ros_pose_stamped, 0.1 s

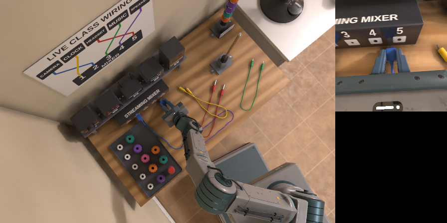R 657 245 19, 81 18 -56, 23 -97 2, 20. Camera 456 333 1206, 13 -7 -99, -45 -89 0
pose: {position: {x: 0.6569, y: 0.2453, z: 0.0193}, orientation: {x: -0.878, y: -0.104, z: -0.465, w: 0.047}}
gripper: {position: 0.0199}

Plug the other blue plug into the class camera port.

pose: {position: {x: 0.6394, y: 0.2471, z: 0.0643}, orientation: {x: -0.881, y: -0.115, z: -0.456, w: 0.053}}
gripper: {position: 0.0000}
